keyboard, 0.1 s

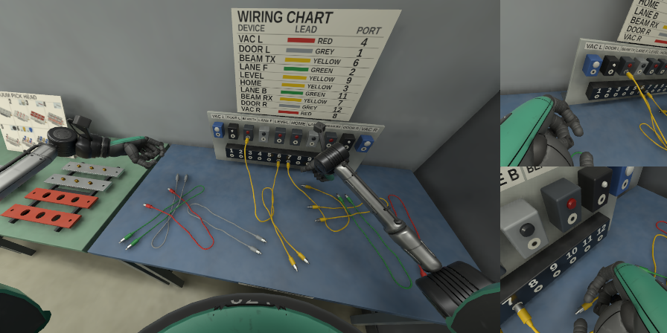R 221 469 432, -39 82 41, 91 28 30, 11, tips 17 28 107, 17 66 108, 6 43 74, -10 40 66, -22 39 60. L -291 378 393, 73 65 -21, -24 -5 -97, 11, tips 17 -28 106, 17 -66 108, 6 -43 74, -10 -40 66, -22 -39 60. Base. Head 0 45. Camera 595, 0 72 70, 100 0 0

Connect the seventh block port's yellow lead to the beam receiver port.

R> d8 s8 i1 q5 l1
